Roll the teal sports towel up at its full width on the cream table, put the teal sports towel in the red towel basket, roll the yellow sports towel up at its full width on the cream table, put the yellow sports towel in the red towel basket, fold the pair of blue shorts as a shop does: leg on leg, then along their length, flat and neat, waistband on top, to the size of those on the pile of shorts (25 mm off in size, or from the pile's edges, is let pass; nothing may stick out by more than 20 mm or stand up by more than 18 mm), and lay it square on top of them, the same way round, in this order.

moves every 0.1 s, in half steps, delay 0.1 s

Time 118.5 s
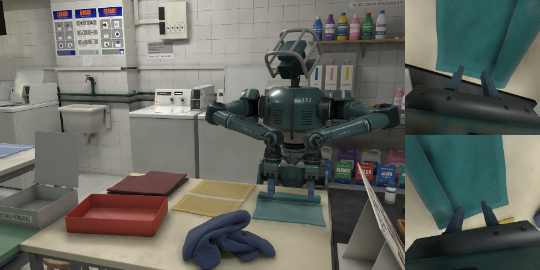C513 R561638568496599488470487406040e509567626 L593637559497599488530513594040e667565579

R485512456508500497500 L486510454508500497500
R484512454508500497500 L486512454508500497500
R484512454508500499500e543512481 L487512456508500497500
R486512454508500499500e553512477 L486512454508500497500e452512502
R487510456508500497500 L487512458508500499500e450512502
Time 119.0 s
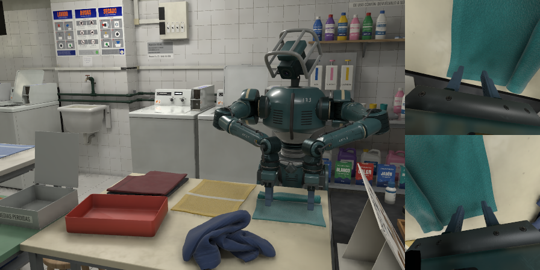C513 R557641555499600497469497405040e521572620 L589641546499600497531503595040e655570579

R489516469 L491516469
R491522483 L495522483502500500500
R494524489 L496524488
R496522490 L496522490
R499514494 L497514494
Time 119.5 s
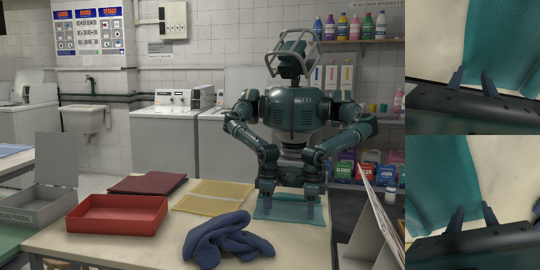C513 R555645549500600500469500405040e528576618 L587645540500600501531499595040e649574580

R500506498 L500506498
hold
hold
R500502502 L500502500
R500506502 L500504500
